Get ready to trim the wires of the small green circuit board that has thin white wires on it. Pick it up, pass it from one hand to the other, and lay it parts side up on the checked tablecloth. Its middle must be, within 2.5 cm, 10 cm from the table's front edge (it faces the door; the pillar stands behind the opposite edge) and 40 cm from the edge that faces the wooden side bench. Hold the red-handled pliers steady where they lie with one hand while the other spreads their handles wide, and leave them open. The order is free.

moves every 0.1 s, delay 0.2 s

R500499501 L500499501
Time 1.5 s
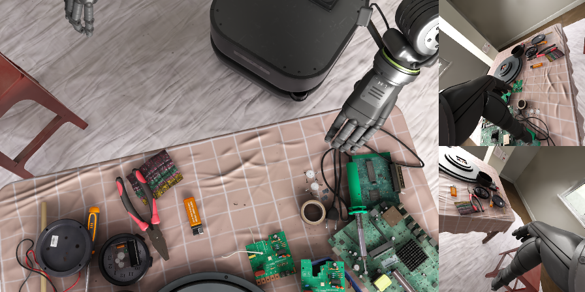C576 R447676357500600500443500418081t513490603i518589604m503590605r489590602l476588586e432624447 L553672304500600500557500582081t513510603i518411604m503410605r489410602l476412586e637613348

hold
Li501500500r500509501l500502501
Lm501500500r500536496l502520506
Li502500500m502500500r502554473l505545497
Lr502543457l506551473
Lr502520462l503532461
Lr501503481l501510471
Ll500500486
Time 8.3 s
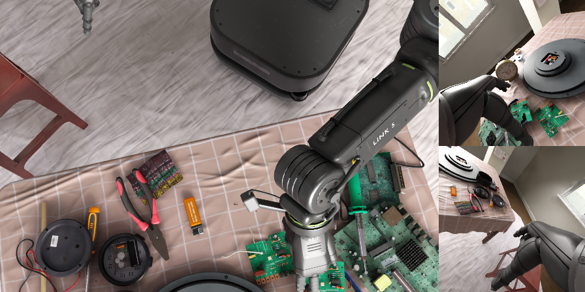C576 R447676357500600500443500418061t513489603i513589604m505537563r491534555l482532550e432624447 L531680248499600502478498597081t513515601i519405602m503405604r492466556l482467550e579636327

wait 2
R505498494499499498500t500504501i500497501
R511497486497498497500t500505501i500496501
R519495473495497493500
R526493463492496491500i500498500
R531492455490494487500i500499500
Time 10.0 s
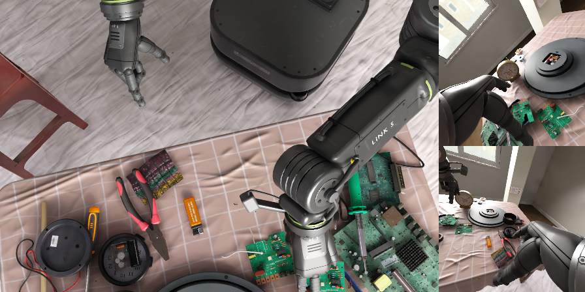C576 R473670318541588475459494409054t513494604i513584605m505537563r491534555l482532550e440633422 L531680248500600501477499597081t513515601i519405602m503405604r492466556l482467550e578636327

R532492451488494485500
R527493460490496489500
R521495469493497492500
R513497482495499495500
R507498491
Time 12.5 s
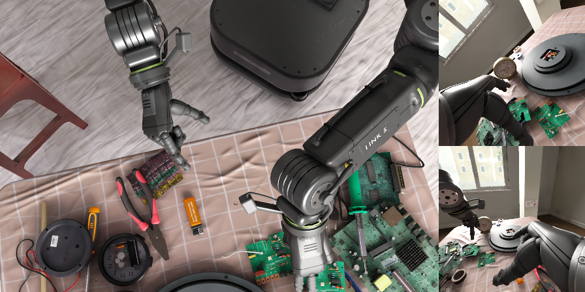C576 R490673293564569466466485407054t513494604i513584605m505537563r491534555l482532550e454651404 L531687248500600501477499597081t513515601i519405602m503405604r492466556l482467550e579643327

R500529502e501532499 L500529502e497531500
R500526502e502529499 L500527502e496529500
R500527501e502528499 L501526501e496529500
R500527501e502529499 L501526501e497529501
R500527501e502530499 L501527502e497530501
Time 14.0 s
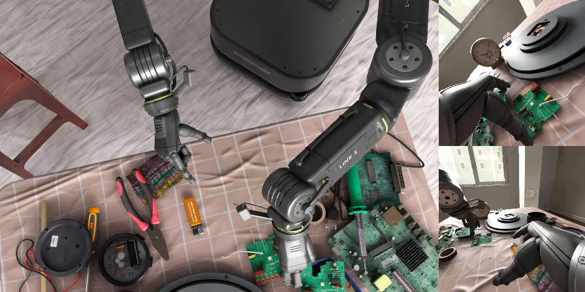C576 R490705293564568465466485407054t513494604i513584605m505537563r491534555l482532550e454683404 L531719248500600501478499597081t513515601i519405602m503405604r492466556l482467550e578675327

hold
L500507501
L500512501
R501499501 L500517501500500501500
L501518501
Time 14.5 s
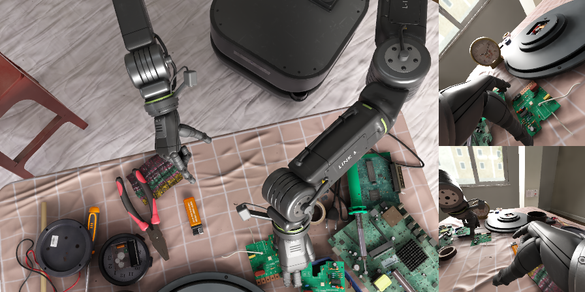C576 R490705293564568465466485407054t513494604i513584605m505537563r491534555l482532550e454684404 L531720248500600501477499597081t513515601i519405602m503405604r492466556l482467550e578675327

L501517501
L501514501
L500509501
L500505501
hold
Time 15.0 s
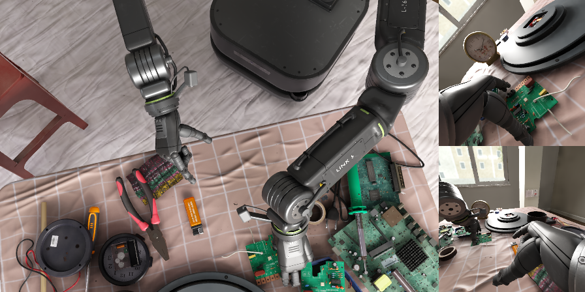C576 R490705293564568465466485407054t513494604i513584605m505537563r491534555l482532550e454684404 L531727248499600501477498597081t513515601i519405602m503405604r492466556l482467550e579679326

hold
hold
Lt500492503i501508503m502508501
L499500502t500486503i501514503m502514501
Lt500484503i501515503m501516501
Lt500498501i500502501m500507501
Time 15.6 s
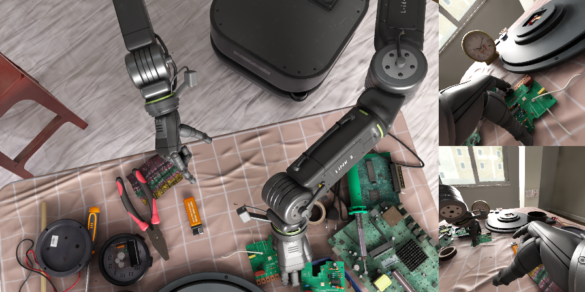C576 R490705293564568465466485407054t513494604i513584605m505537563r491534555l482532550e454684404 L531728248499600501477498597081t513513602i519407603m504406605r492466556l482467550e579679326

Lt501493503i500501501m500500501l500500499
L500500501t501488505i500503502m500501501r500500498l500500498
hold
Lt500490502i500505501m500503500r500500497l500500498
Ll500500498
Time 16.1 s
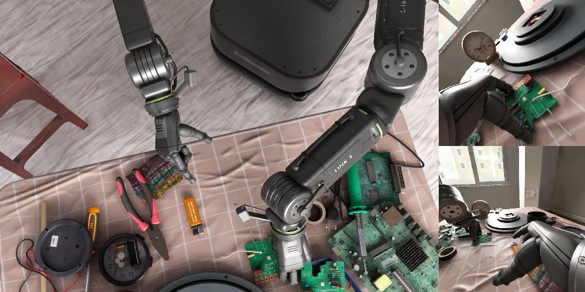C576 R490705293564568465466485407054t513494604i513584605m505537563r491534555l482532550e454684404 L531728248499600501477499597081t513510604i520412605m505413606r492466555l482467549e579679326

Lt501490502i499506502m500505500r500500498
Lt501489503i499507502r500500498l500500498
hold
Lt501488503m500505501r500500498l501499498
hold
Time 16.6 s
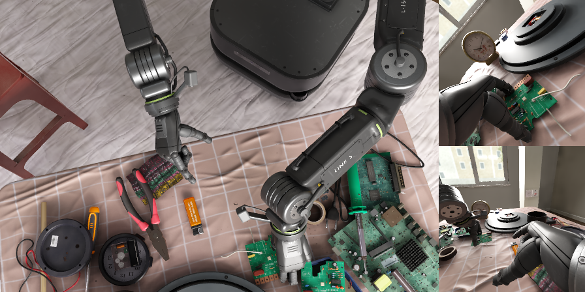C576 R490705293564568465466485407054t513494604i513584605m505537563r491534555l482532550e454684404 L531728248499600501478499597081t512509604i520412605m505413605r492466552l482467547e579680326

Lr500500498l500499498
hold
L500499501
L500495501r500499499l500499499
L500488501
L500479502
L499472504
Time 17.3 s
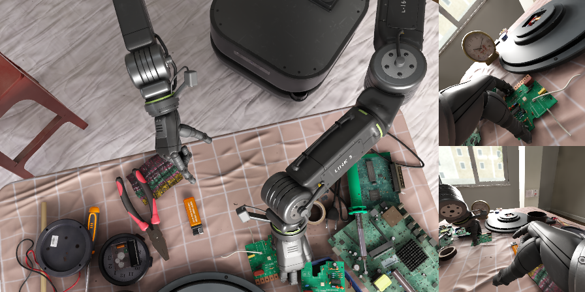C576 R490705293564568465466485407054t513494604i513584605m505537563r491534555l482532550e454684404 L531727248499600501478498597081t512509604i519413605m505413605r492466548l482465543e579679326

L494469513500504500500r500499499
L488471523500509501500
L482478535500515502500e525481499
L479487541500520502500e529483500
L477494545500523503500e528486500
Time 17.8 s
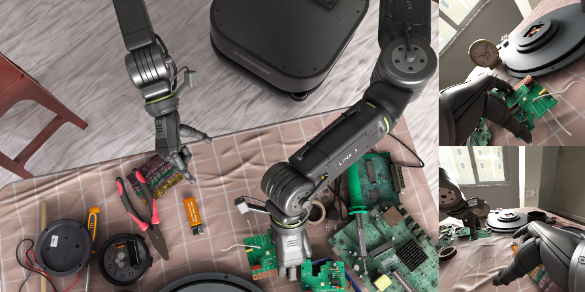C576 R490705293564568465466485407054t513494604i513584605m505537563r491534555l482532550e454684404 L529718252499600501482498598081t513509604i519413605m505413605r492465547l482464543e581675326

L477498546501525503500
L476499546501525503500
L476499545501525503500
L476499545500524503500
L477499543500523503500
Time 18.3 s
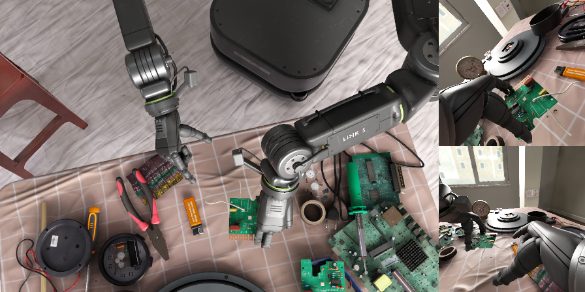C576 R490705293564568465466485407054t513494604i513584605m505537563r491534555l482532550e454684404 L520716268496600502512499599081t513509604i519413605m505413605r492465547l482464543e592670326

L480499538500519502500
L484499530501514501500
L490499519501508501500e499498500
L494499511
hold
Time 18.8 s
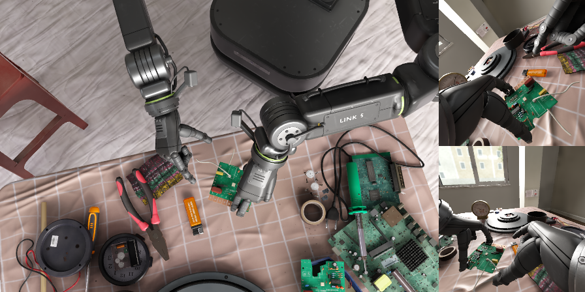C576 R490705293564568465466485407054t513494604i513584605m505537563r491534555l482532550e454684404 L512715282494600503537499593081t513509604i519413605m505413605r492465547l482464543e596671326

hold
hold
Lt499488503i500507502r499499500
hold
hold
hold
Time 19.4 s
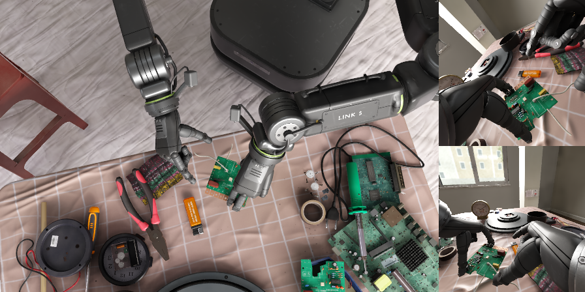C576 R490705293564568465466485407054t513494604i513584605m505537563r491534555l482532550e454684404 L511715284494600504539499592081t513509604i520413605m505413605r492464547l482464543e596670327

hold
L500499500
hold
hold
Lt501489503
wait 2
R504506499500500499500
R509513497499500497500
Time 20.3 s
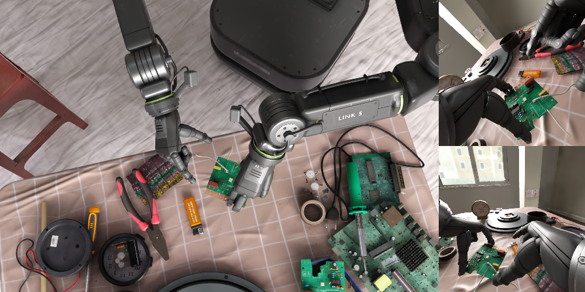C576 R490705293564568465466485407054t513494604i513584605m505537563r491534555l482532550e454684404 L511716283494600504539499592081t512509604i520413605m505413605r491464547l482464543e596670326

R514521495499501496500
R517524494499501495500
R517523495
R516520495
R513516496
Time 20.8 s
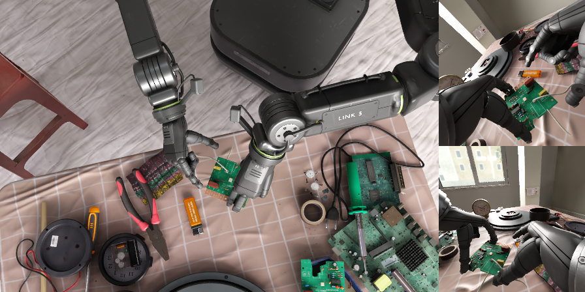C576 R494711291567566465465485407054t513494604i513584605m505537563r491534555l482532550e456687402 L511716283494600504539499592081t512509604i520413605m505413605r491464547l482464543e596670326

R511513497
R507508499499500500500
hold
hold
hold
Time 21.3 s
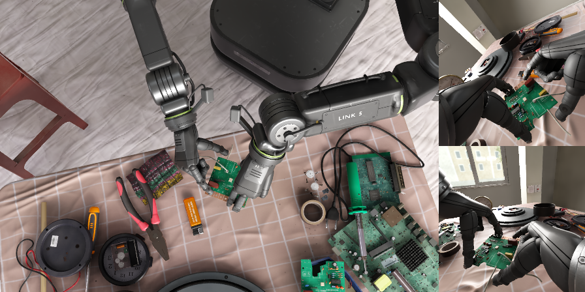C576 R499717290567565464465485407054t513494604i513584605m505537563r491534555l482532550e459690400 L511716283494600504539499592081t512509604i520413605m505413605r491464547l482464543e596670326

hold
R501500501t500504500i500496500
Rt500510500i500490500
Rt500513500i500487500
R500500501i500497500
Rt500504501i500495501m500500499l501500499
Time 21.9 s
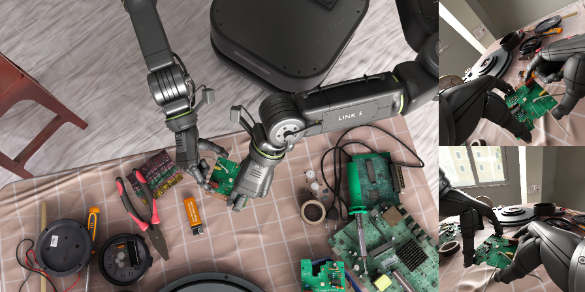C576 R499718290567565464465485408044t513501604i513577605m505537563r491534555l482532550e459691400 L511716283494600504539499592081t512509604i520413605m505413605r491464547l482464543e596670326

Rt500508501i500490501m500500497r500500498l501501498
Rt501511500i500485500
Rt501512500i500487500m500500497r500500497l501500498
Rm500500497l500500498
Rr500500498
